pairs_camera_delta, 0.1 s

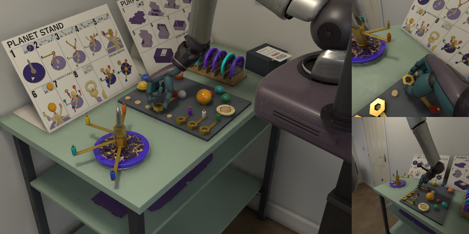R -56 -41 1351, -6 99 16, -99 -8 11, 13, tips 15 27 124, 16 65 125, 6 44 68, -10 40 60, -21 39 54. Base. Camera 764, 0 -83 -56

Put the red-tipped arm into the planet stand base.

position x=-14 y=-31 z=-54 rotation rx=+0.0 ry=+2.9 rz=+1.9 grip=-13 thumb thumb_x=+4 thumb_y=+35 thumb_z=-14 index index_x=+5 index_y=-33 index_z=-15 middle middle_x=+0 middle_y=+0 middle_z=-3 ring ring_x=+0 ring_y=+0 ring_z=-1 little little_x=+0 little_y=+1 little_z=-2 | base forward=+0 left=+0 turn_left=+0.0
